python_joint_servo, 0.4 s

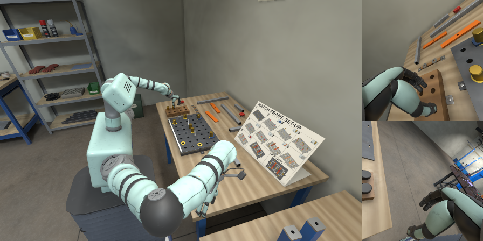R joints 128 91 -114 116 -128 152 -56, 361 -379 170, 0 0 -100, -82 -58 0, 45, tips 12 10 104, 18 68 105, 3 68 106. L joints 43 113 -54 100 90 -45 64, 471 576 78, 1 0 -100, -87 -50 0, 36, tips 13 -15 105, 18 -63 106, 3 -64 105. Torso joints 194. Base. Camera 213 -698 762, 19 82 -54, 97 -25 -5
right.servo_j([2.239, 1.586, -1.995, 2.025, -2.239, 2.654, -0.974])
right.gripper.move(0.045)
right.move_thumb(0.012, 0.010, 0.104)
right.move_index(0.018, 0.068, 0.105)
right.move_middle(0.003, 0.068, 0.106)
left.servo_j([0.759, 1.965, -0.935, 1.746, 1.573, -0.789, 1.113])
left.gripper.move(0.036)
left.move_thumb(0.013, -0.015, 0.105)
left.move_index(0.018, -0.063, 0.106)
left.move_middle(0.003, -0.064, 0.105)
torso.move(0.194)
base.move(0.000, 0.000, 0.000)

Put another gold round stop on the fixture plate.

right.gripper.move(0.046)
right.move_index(0.018, 0.069, 0.105)
right.move_middle(0.003, 0.069, 0.106)
left.servo_j([0.716, 1.941, -0.998, 1.479, 1.850, -0.649, 0.666])
left.move_middle(0.003, -0.063, 0.105)
